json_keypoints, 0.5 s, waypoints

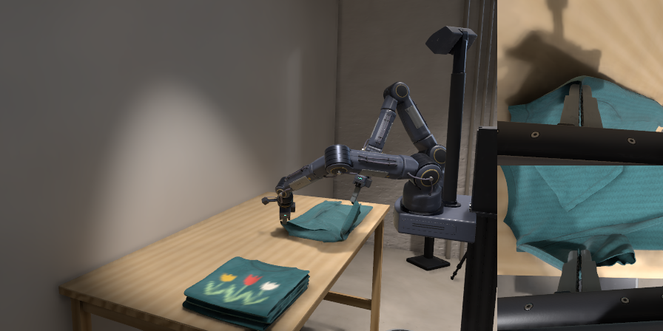R 364 18 151, 30 15 -94, 7 -99 -14, 3. L 630 183 57, 23 -52 -82, 34 -75 57, 2. Base. Camera -111 1884 604, 47 -87 -16, -88 -48 0
{"right": {"points": [327.6, -0.1, 264.1, 363.0, 29.4, 152.7, 364.5, 6.5, 149.6]}, "left": {"points": [602.4, 245.6, 155.1, 634.1, 174.3, 63.3, 626.6, 190.9, 50.5]}, "base": [0.0, 0.0, 0.000]}

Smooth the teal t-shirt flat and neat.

{"right": {"points": [327.5, -0.3, 264.1, 363.0, 27.7, 152.5, 364.4, 7.9, 149.8]}, "left": {"points": [601.0, 248.6, 133.6, 634.1, 173.9, 44.9, 626.3, 191.5, 30.4]}, "base": [0.0, -0.1, 0.000]}
